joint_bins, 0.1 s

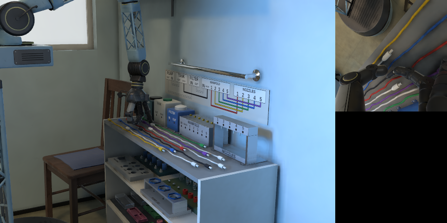R joints 2 58 2 113 155 -19 168, 578 -33 28, -15 -11 -98, 80 57 -19, 14, tips 0 -20 158, 30 125 156, 0 17 160, -30 125 157. Torso joints 645. Camera -276 -1701 491, 52 83 -21, 85 -53 0

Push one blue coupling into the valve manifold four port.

128 124 129 129 129 126 128 24 128 128 128 128 128 128 128 128 128 128 128 128 128
